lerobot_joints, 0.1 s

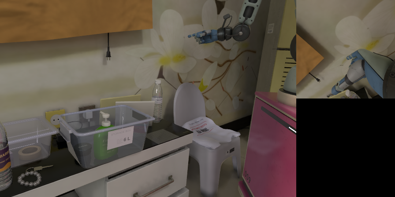R joints 56 16 -4 146 137 67 -84, 644 -404 849, 93 30 -21, 31 -95 0, 61, tips 13 -11 103, 13 89 104, 5 37 66, -9 33 60, -18 32 55. Camera 756 724 809, 9 -96 -25, -99 -10 4
{"j1.pos": 55.7, "j2.pos": 16.0, "j3.pos": -3.8, "j4.pos": 145.8, "j5.pos": 136.8, "j6.pos": 67.5, "j7.pos": -84.2, "grip.pos": 75, "thumb_x.pos": 12.7, "thumb_y.pos": -10.5, "thumb_z.pos": 103.2, "index_x.pos": 13.1, "index_y.pos": 88.7, "index_z.pos": 104.0, "middle_x.pos": 5.3, "middle_y.pos": 36.7, "middle_z.pos": 66.5, "ring_x.pos": -8.6, "ring_y.pos": 33.4, "ring_z.pos": 60.1, "little_x.pos": -18.0, "little_y.pos": 32.1, "little_z.pos": 54.7}

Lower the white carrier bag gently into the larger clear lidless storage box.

{"j1.pos": 55.7, "j2.pos": 16.0, "j3.pos": -3.8, "j4.pos": 145.8, "j5.pos": 136.8, "j6.pos": 67.5, "j7.pos": -84.3, "grip.pos": 75, "thumb_x.pos": 12.5, "thumb_y.pos": -10.3, "thumb_z.pos": 103.3, "index_x.pos": 13.8, "index_y.pos": 89.0, "index_z.pos": 104.3, "middle_x.pos": 4.9, "middle_y.pos": 36.4, "middle_z.pos": 63.2, "ring_x.pos": -8.6, "ring_y.pos": 33.4, "ring_z.pos": 58.1, "little_x.pos": -17.0, "little_y.pos": 32.1, "little_z.pos": 52.7}
